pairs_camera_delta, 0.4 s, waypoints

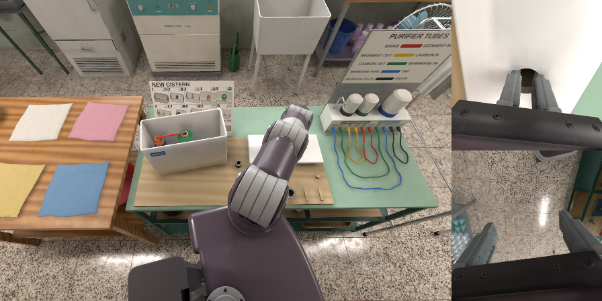R 418 518 332, 0 50 86, -24 -84 49, 94. L 304 -10 1107, 0 51 86, -1 -86 51, 21. Base. Head 76 60. Camera 998, 0 -50 -86

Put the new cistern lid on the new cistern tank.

R: position x=+0 y=+0 z=+0 rotation rx=+0.1 ry=+0.0 rz=+0.0 | L: position x=-14 y=-42 z=-69 rotation rx=+0.0 ry=-0.5 rz=-0.7 grip=+20 | base forward=+0 left=+0 turn_left=+0.0
